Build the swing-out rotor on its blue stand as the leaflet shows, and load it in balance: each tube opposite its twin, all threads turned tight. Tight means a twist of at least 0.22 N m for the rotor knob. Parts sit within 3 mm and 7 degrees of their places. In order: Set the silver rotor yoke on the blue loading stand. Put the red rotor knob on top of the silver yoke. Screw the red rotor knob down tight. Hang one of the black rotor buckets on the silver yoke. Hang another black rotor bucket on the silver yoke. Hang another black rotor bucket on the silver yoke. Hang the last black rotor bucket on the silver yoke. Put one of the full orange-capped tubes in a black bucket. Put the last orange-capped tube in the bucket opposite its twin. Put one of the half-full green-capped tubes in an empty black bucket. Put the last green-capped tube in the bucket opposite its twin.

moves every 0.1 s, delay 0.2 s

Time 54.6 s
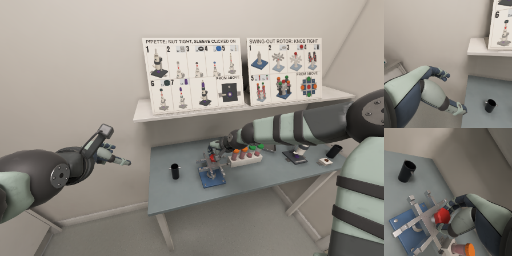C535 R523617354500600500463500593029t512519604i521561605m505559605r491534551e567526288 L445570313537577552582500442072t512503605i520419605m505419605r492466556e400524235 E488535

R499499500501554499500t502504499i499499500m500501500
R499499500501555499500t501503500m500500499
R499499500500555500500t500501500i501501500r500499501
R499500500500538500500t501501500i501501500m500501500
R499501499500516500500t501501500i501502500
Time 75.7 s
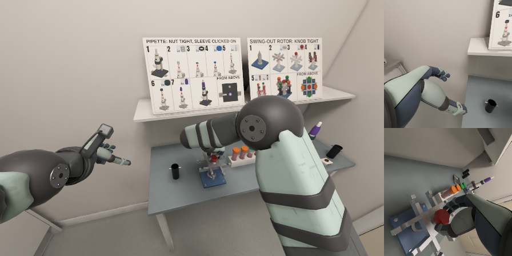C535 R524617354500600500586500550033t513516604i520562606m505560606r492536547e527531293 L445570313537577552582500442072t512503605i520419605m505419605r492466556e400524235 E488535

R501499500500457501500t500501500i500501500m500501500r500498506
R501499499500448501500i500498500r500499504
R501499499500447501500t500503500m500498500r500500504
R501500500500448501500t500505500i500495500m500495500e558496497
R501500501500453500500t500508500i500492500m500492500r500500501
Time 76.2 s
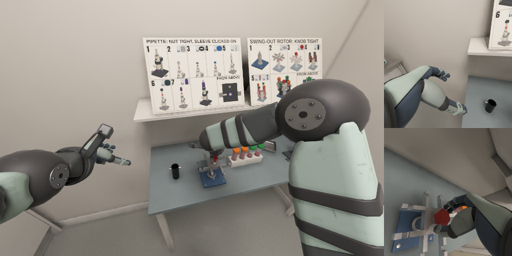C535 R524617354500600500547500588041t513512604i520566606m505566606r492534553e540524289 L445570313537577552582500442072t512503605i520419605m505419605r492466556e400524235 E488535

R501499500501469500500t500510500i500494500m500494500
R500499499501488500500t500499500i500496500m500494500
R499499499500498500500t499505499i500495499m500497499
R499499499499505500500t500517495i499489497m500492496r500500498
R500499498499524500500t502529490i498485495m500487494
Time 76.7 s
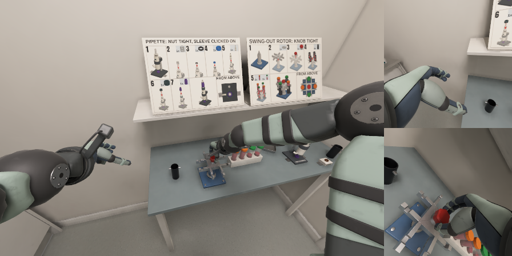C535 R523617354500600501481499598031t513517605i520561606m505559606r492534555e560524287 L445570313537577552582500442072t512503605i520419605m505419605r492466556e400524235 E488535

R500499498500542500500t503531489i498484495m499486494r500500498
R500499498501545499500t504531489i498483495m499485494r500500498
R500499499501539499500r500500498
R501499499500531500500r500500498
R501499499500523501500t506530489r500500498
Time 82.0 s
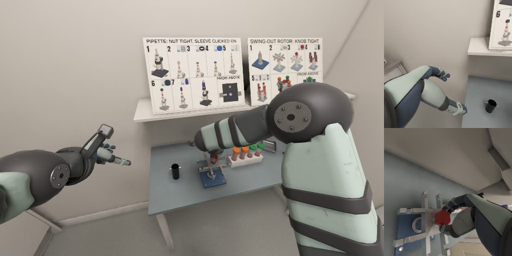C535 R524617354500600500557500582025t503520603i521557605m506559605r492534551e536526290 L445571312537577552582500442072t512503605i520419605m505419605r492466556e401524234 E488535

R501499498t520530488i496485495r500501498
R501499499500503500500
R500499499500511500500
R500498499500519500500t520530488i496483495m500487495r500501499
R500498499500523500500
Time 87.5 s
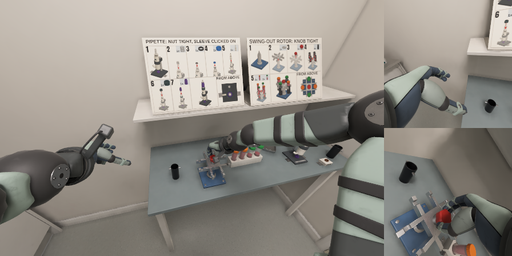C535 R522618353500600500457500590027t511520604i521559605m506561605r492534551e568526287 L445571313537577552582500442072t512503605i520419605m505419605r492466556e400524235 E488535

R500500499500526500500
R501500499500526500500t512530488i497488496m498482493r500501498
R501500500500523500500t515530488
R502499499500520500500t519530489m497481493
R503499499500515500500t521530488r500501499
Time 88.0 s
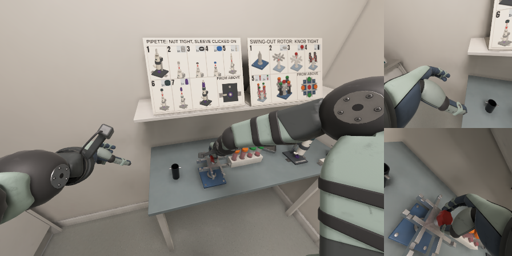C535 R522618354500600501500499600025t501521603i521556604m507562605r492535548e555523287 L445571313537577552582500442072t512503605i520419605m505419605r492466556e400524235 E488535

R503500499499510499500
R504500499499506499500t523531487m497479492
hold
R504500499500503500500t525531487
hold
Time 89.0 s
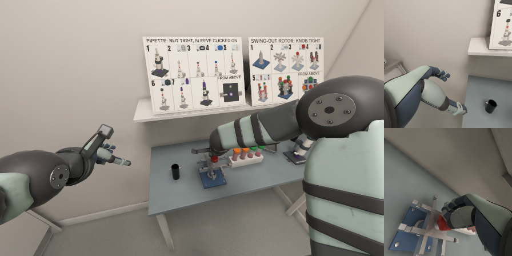C535 R522618354500600501519499598000t524547594i518550603m506557604r492536547e547523287 L445571312537577552582499442072t512503605i520419605m505419605r492466556e401524233 E488535

Rt493504499i499487495m498481492 Lt500506499i494495499m500536463
Rt493505498m498480492 Lm500521469
Ri499486495 Lm500507483
Rt493506498 Lm501502494
Rm497480492 Lm501500495
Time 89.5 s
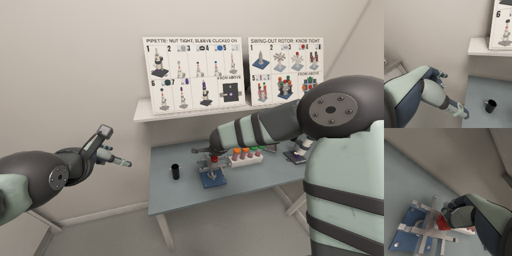C535 R522617354500600502520498598000t524547595i519551604m507557606r492536547e547523287 L445571312537577552582500442059t512510603i513413605m505463568r492466556e401524233 E488535

Rt492507497i497485494m497479491 Li500498499
Rt494504499i498487495m497482493 L502500498t500495501i500502500m500500498
R505502493t492495503i499494498m496488495r500500501 L504505503500504500500t500491501i500505501
R505503493498500500500t492476508i500508500m497501498r500499504 L507511508500508500500t500489501i500507500
R505502493t491468508i501516500m499511498r500500506 L510519515501512500500t500489500i500507499
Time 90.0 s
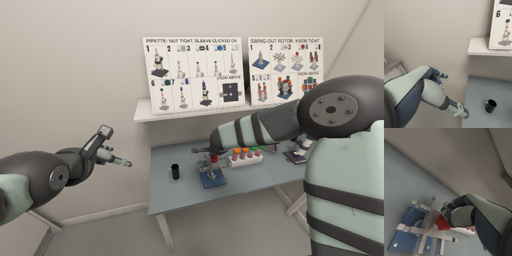C535 R522617354500600502520498598000t525548596i519551605m509556606r492536547e547523287 L445571312537577552582500442057t512509604i513415605m505463563r492466556e401524234 E488535

R505502493t490467508i501517500m499512498r500499505 L512525521501516500500t500490500i500506499
R506502495t488461505i500511500m499511499r500499504 L513527524501517500500t500496500i500501499
R504500498t487468500m499504500r500499503 L514527525501517500500t500497500i500503500
R501496500t494488500m499500501 L513528526500518500500t500498500i500503500
R500493500t499503500 L511529526500518500500t500488499i500512500m500500498r500500498
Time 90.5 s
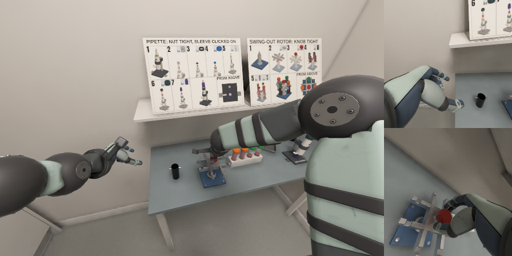C535 R523617354500600501520499598046t515510604i520568605m506570605r492534554e547523288 L451584324550577540562500422037t513494605i513425605m505463563r492466556e394533244 E488535

R499487500t501509501 L510529524501517500500t500499500i499502500m500500499r500501500
R500482499 L511529523501517500500m500500501r500500501
R502477497501501505500t501503500 L511528523501518500500i500496500m500500501r500500501e496529522
R504474497502502509500 L511529523501518500500e499528522
R506477496502503509500 L512530523501518500500e504525523
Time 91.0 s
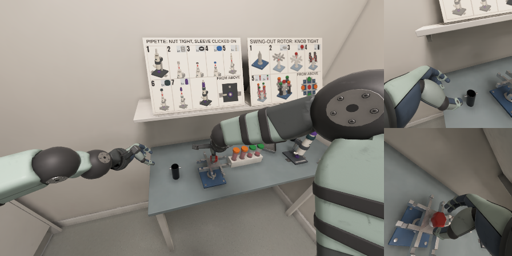C535 R523612354500600500520500598048t512508604i520569605m505569606r492534556e548521284 L457599336560577523536500407030t513490605i512431605m505463562r492467555e388547255 E488535

R506484496502502507500 L511530522501518500500e508523525
R503491497501501504500 L511530522501517500500e512521526
L511529522501516500500e516520527
L509524516500513500500e515517522
L507516509500509500500e511513515
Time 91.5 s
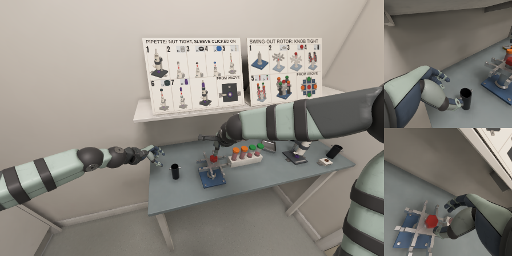C535 R524602352486599504524499597047t512510604i520569605m505569606r492534556e558517278 L464618349564577500499500400033t512492605i513430605m505463562r492466556e391560268 E488535

L505509504500506500500
L503504502501503500500
hold
L500500499500500500500
hold
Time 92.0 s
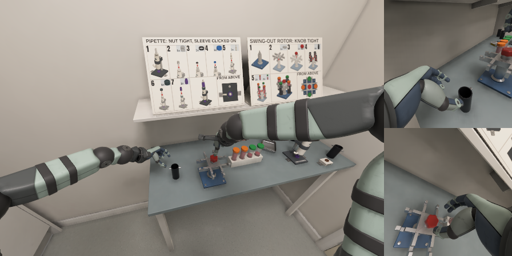C535 R524602352487599504524500597047t512510604i520569605m505569606r492534556e558517278 L467625354564576491486500401033t512492605i513429605m505463562r492466556e396566275 E488535

hold
hold
L501499499
L502499499
hold
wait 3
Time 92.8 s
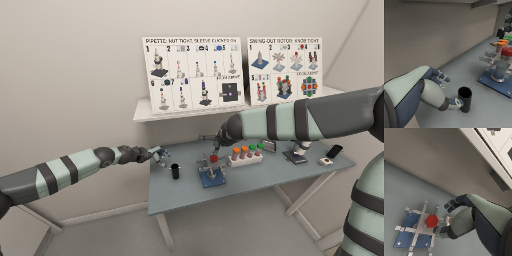C535 R524602352487599504524500597047t512510604i520569605m505569606r492534556e558517278 L467625354564576491486500401033t512492605i513429605m505463562r492466556e396566275 E488535

R499500498500500501500e504502505
R497502497499499502500e507504507
R496505495498498503500e509506508
R494506494497497504500e513508509
R492506493496497506500e517511511
R491507491496497507500e521513512
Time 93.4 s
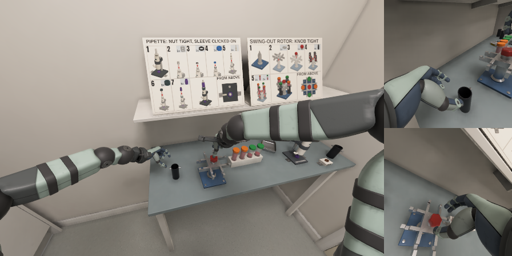C535 R522603351484599502522502598047t512510604i520569605m505569606r492534556e561519279 L467625354564576491486500401033t512492605i513429605m505463562r492466556e396566276 E488535

R490506490496496508500e524516512
R490504490496496510500e527519512
R491503490496497511500e530523512
R492500490497497512500e532526511
R495497491498497512500e534530508
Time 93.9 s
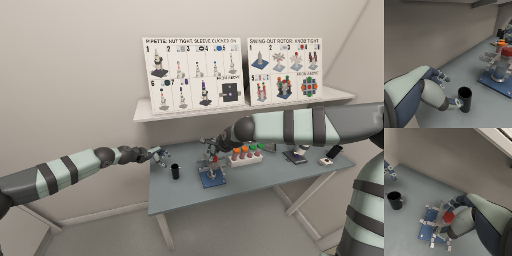C535 R517607346470595493514512598047t512510604i520569605m505569606r492534556e574526285 L467625353564576491486500401033t512492605i513429605m505463562r492466556e396566275 E488535

R499495492498498513500e535533505
R504493494499499514500e536536501
R509490496500501513500e535538497
R516489497501503513500e534540492
R522489499502504512500e533540487
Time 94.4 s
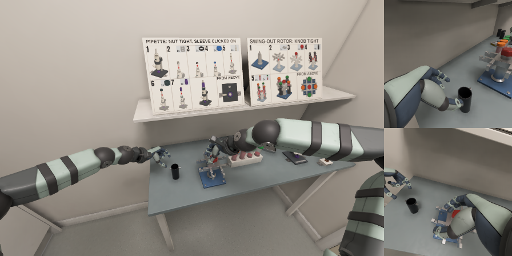C535 R515604342446584488506518598047t512510604i520569605m505569606r492534556e593543287 L467625353564576491486500401033t512492605i513429605m505463562r492466556e396566275 E488535

R529489501503506512500e531541482
R535490501504508511500e529541476
R541491500505510509500e525540472
R546493498505511507500e521536468
R550496496504512505500e518532464
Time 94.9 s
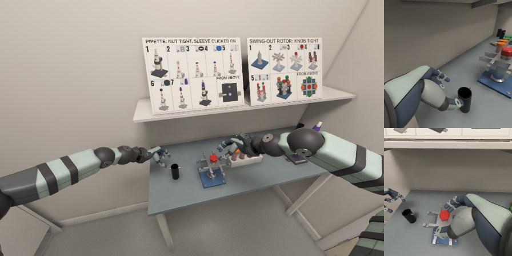C535 R527599343430571497512515598047t512510604i520569605m505569606r492534556e611566278 L467625354564576491486500401033t512492605i513429605m505463562r492466556e396566275 E488535

R552498494504513503500e514530463
R553499491504514502500e511527461
R553501487503514500500e508521458
R552502484503514499500e504517459
R548502482502514498500e501515463
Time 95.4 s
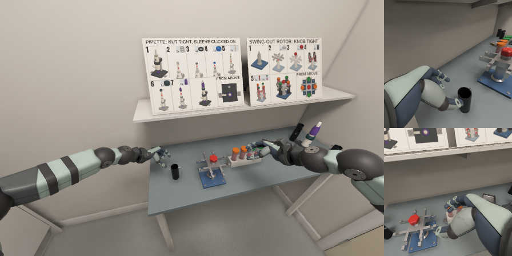C535 R555597342426563521534509594047t512510604i520569605m505569606r492534556e621585257 L467625354564576491486500401033t512492605i513429605m505463562r492466556e396567276 E488535

R544502481502513497500e499511465
R541503480501512496500e497509468
R536502480500511496500e496505473
R531500480500510497500e496503474
R525501482500508497500e496503478
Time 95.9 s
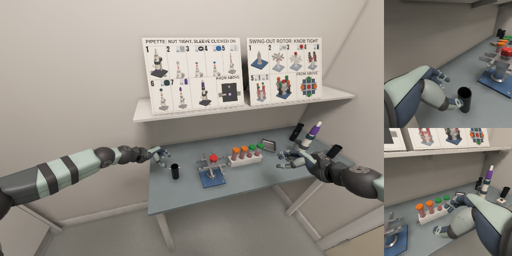C535 R582599333436565541557504582047t512510604i520569605m505569606r492534556e621592236 L467625354564576491486500401033t512492605i513429605m505463562r492466556e396566276 E488535

R519500486500506497500e496502485
R514500489500505498500e497500488
R508500493500503499500
R502499496500501499500
hold
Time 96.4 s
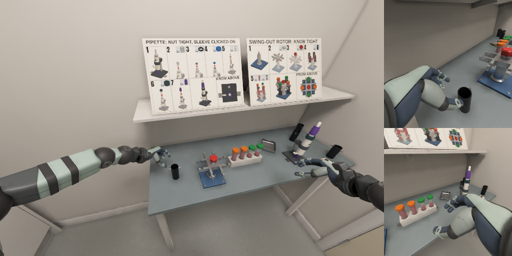C535 R596600325446568550569501573047t512510604i520569605m505569606r492534556e618594225 L467625354564576491486500401033t512492605i513429605m505463562r492466556e396567276 E488535

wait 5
R498499499
hold
R499499499
hold
L501501498
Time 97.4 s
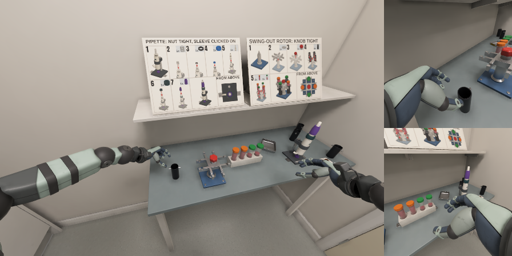C535 R597600324447569550569500572047t512510604i520569605m505569606r492534556e618594224 L467625354564576491486500401033t512492605i513429605m505463562r492466556e396566276 E488535

L504508497
L508515496t500498500i500502500
L512518496500500501500t500495500i500504500m500500499r500500499
L513516496t500499500i499500500m499500500r500500499
L511513497t500497500i500502500m500500501r500500501
L507509498t500495500i500505500m500500501r500500501
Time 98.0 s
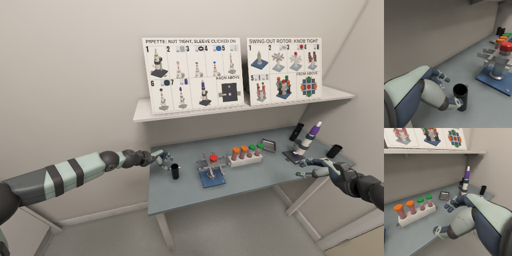C535 R597600324447569550569500572047t512510604i520569605m505569606r492534556e618594224 L471630353563577491486500401030t513490605i513431605m505463562r492466555e397569278 E488535

L503504498t500491500i500509500
Lt500496500i500505500
Lt500496500i500503500
Lt500497499i501506499m500500499r500500499
Lt500492498i501510498m500500497r500500498
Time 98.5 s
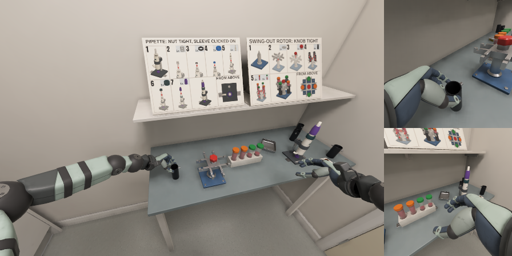C535 R597600324447569550569500572047t512510604i520569605m505569606r492534556e618594224 L474635352563577491486500401021t513483605i512437606m505463563r492466556e399571280 E488535

Lt501488497i502515497r500500497
Li501513497m500500497
L498498500t501487497i501513497m500500497r500500498
Lr500500498
L499499499m500500497r500500498
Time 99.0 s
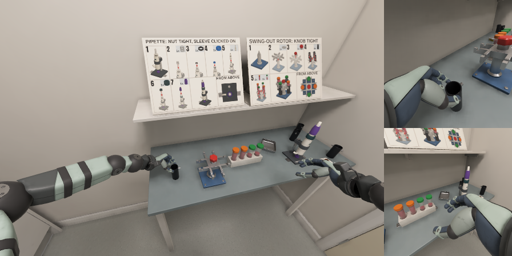C535 R597600324447569550569500572047t512510604i520569605m505569606r492534556e618594224 L474635352563577491486500401019t512483604i513439605m505463560r492466553e399571280 E488535

hold
Lm500500497r500500498
L499496499
L499493499
L496489501500496500500m500499498r500499498
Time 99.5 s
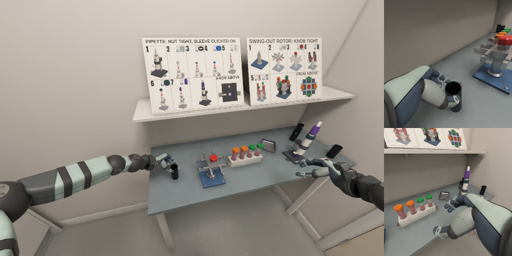C535 R597600324447569550569500572047t512510604i520569605m505569606r492534556e618594224 L474635352563577491486500401019t512483604i512439605m505463556r492466551e399571280 E488535

L491485505500492499500
L483485510500488499500
L475489514500485500500
L471492516500483500500r500499499
L471494516500483500500
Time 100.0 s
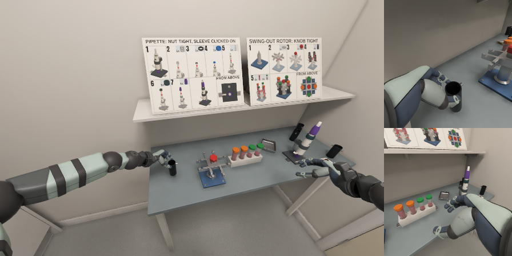C535 R597600324447569550569500572047t512510604i520569605m505569606r492534556e618594224 L470629355564577498497500400020t512483604i512439605m505462553r492465548e398568278 E488535

L471495516500483500500
L471494515500483500500e498501499
L470494515500483500500
L470495515500484500500
L470495516500484500500
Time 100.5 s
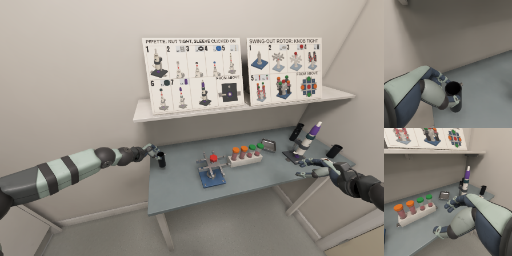C535 R597600324447569550569500572047t512510604i520569605m505569606r492534556e618594224 L456626365562577517526500403020t512483604i512439605m505462553r492464547e396566276 E488535

L471495516500483500500
L474496514500485501500
L479496511501488501500
L487497507501493500500
L495498502500497500500
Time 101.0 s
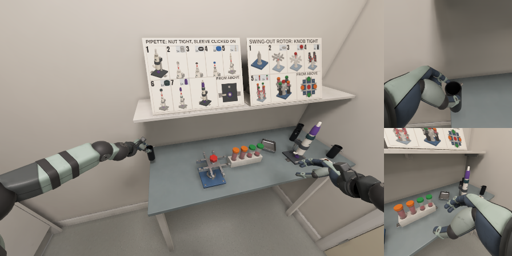C535 R597600324447569550569500572047t512510604i520569605m505569606r492534556e618594224 L440624375554577535555500417020t512483604i512439605m505462553r492464547e397566277 E488535

hold
hold
hold
hold
B500499500
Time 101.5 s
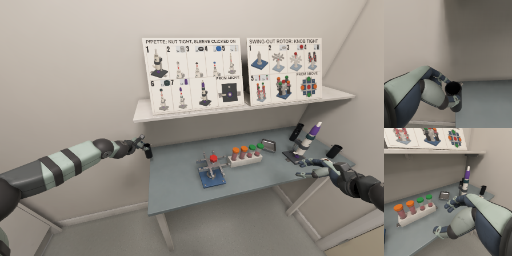C535 R597600324447569550569500572047t512510604i520569605m505569606r492534556e618594224 L435624378550577540562500422020t512483604i512439605m505462553r492464547e398566278 E488535

B500495501
B499488504
B499480506
B499472508
B499465510
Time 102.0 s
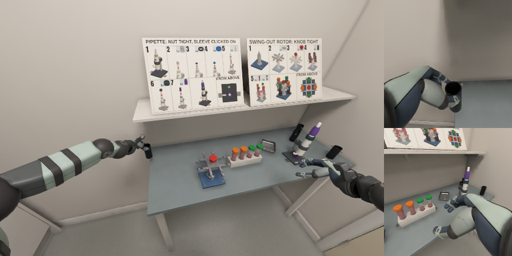C535 R597600324448569550569500572047t512510604i520569605m505569606r492534556e620594224 L436624378550577540562500422020t512483604i512439605m505462553r492464547e400566278 E488535

B498459512
B498454513
B498449515
B498444516
B498441517
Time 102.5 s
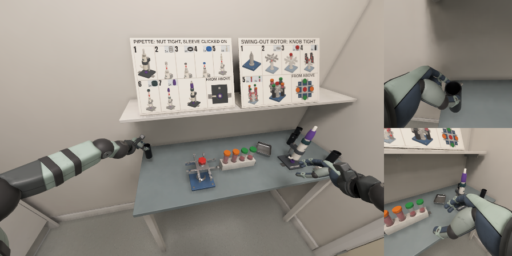C535 R597600324448569550569500572047t512510604i520569605m505569606r492534556e619594224 L435624378550577540562500422020t512483604i512439605m505462553r492464547e399566278 E488535

B498439518
B497437519
B497435519
B498436518
B498437518
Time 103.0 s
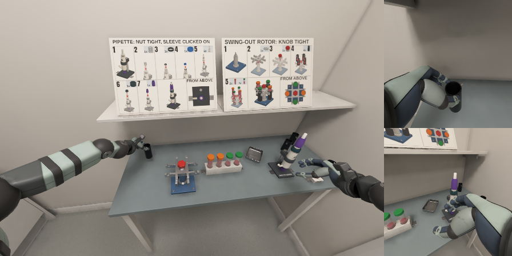C535 R597600324447569550569500572047t512510604i520569605m505569606r492534556e619594224 L435624378550577540562500422020t512483604i512439605m505462553r492464547e399566278 E488535

B498439518
B498441517
B498444516
B497449515
B498454514
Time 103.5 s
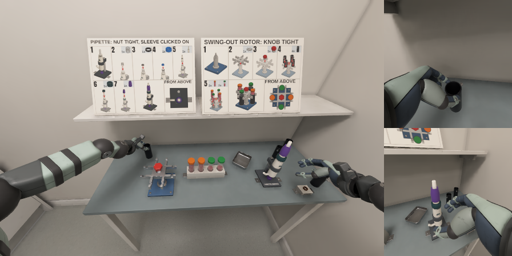C535 R597600324447569550569500572047t512510604i520569605m505569606r492534556e621594225 L435624378550577540562500422020t512483604i512439605m505462553r492464547e401566278 E488535

R498498498 B498460512
B499466510
B499473507
B499480505
B499488504
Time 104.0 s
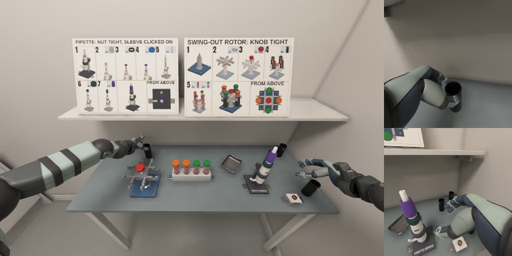C535 R596600324447568550569500572047t512510604i520569605m505569606r492534556e618594224 L435624377550577540562500422020t512483604i512439605m505462553r492464547e397566278 E488535

hold
hold
hold
hold
hold
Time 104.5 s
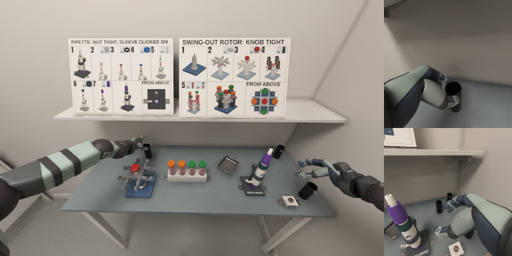C535 R596600324447569550569500572047t512510604i520569605m505569606r492534556e618594224 L435624377550577540562500422020t512483604i512439605m505462553r492464547e398566278 E488535

hold
hold
hold
L492498491500497500500
L484497483500493500500
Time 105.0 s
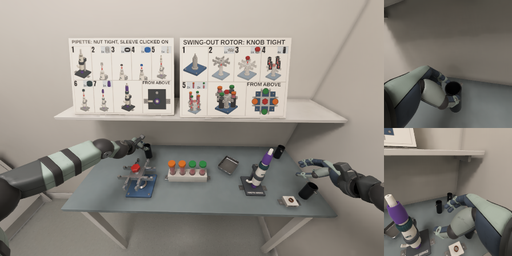C535 R597600324447568550569500572047t512510604i520569605m505569606r492534556e618594224 L435624378550577540562500422020t512483604i512439605m505462553r492464547e398566278 E488535

L473495476500489500500
L464494472500486499500
L458495472500485499500
L458499471500485500500
L462501466500484500500
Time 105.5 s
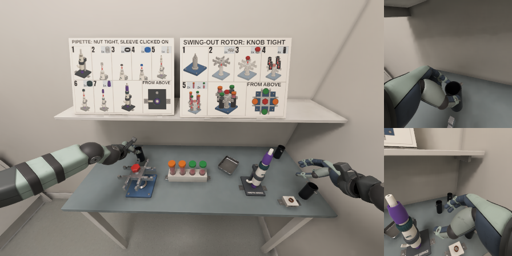C535 R597600324447569550569500572047t512510604i520569605m505569606r492534556e618594224 L424622369543577547574500433020t512483604i512439605m505462553r492464547e391563270 E488535

L469501461500484500500
L483498455499484500500e489498482
L497495454499485499500
L505496468500489500500
L508499482500493501500
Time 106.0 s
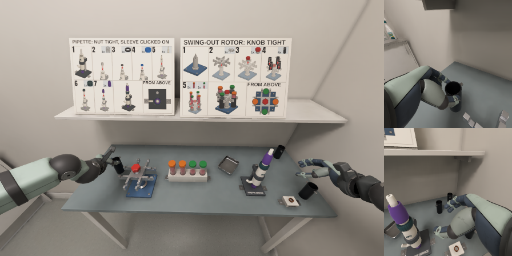C535 R597600324447569550569500572047t512510604i520569605m505569606r492534556e619594224 L406622352529577557589500455020t512483604i512439605m505462553r492464547e382562258 E488535

L507501491
L504501494499498500500e506493505
Le505495504
L501499498
hold
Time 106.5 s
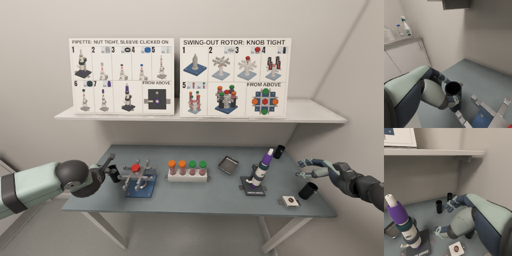C535 R597600324447569550569500572047t512510604i520569605m505569606r492534556e618594224 L408621339520577561595500469020t512483604i512439605m505462553r492464547e385558259 E488535

hold
hold
L507500501501500499500e506494505
L514500502502501499500e513487510
L518500501502501500500
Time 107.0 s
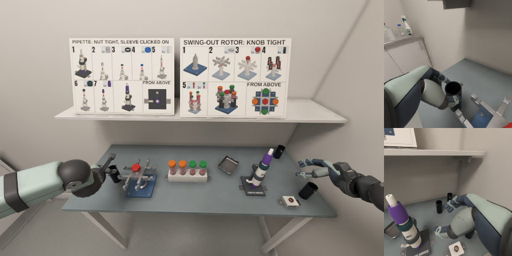C535 R597600324447569550569500572047t512510604i520569605m505569606r492534556e618594224 L408621339519577561595500469020t512483604i512439605m505462553r492464547e385558260 E488535

L519500500502500500500e517490515
L518501499e519487514
L515501499e519486512
L509504498e513491508
L503507497e507497505
